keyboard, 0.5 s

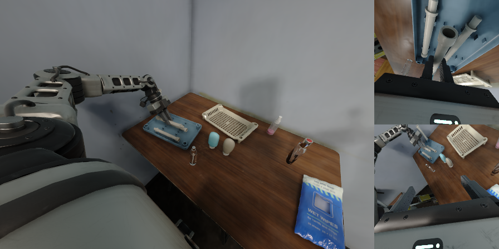R 318 153 111, -54 62 56, 84 34 43, 110. L -93 428 481, 44 86 -28, 44 7 89, 16. Base. Head 39 43. Camera 506, 0 69 73, 100 0 0

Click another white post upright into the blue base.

L> d9 r19 s14 k11 q14 j10 x16
